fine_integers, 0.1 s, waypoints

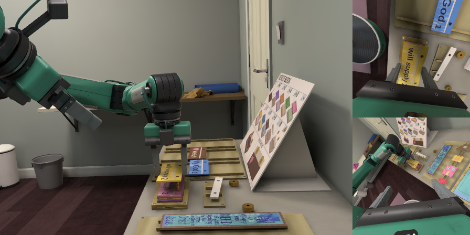R 557 -89 282, 14 78 -60, 78 -47 -42, 110. L 625 210 63, 1 0 -100, 98 18 1, 57. Camera 870 -589 354, -26 95 -18, 96 26 -6
55695,-8948,28239,-21020,-9322,-6443,11000,62470,20961,6304,20046,24158,99,5653

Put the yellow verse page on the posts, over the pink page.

55669,-8896,28272,-21018,-9321,-6444,11000,62401,20938,5501,20125,24110,107,5605
